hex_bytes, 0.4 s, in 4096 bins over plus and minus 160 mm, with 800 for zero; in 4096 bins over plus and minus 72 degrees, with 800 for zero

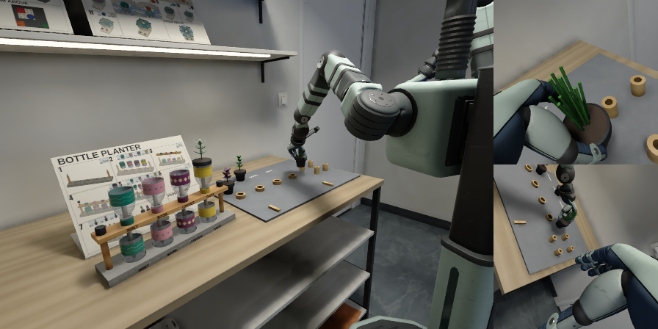R 654 86 1067, 0 100 1, -91 -1 42, 81, tips 13 -10 103, 18 89 104, 3 90 105, -11 90 102. L 241 320 1189, 38 89 24, 53 0 -85, 53, tips 13 -5 104, 20 -70 106, 5 -70 105, -9 -35 48. Base. Camera 1218, -2 28 96, 100 5 0

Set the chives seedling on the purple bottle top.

8008008008008008000008008008008008008008008008008008008006568F93F885A80075887C800800800800800800800800800800800800800800800
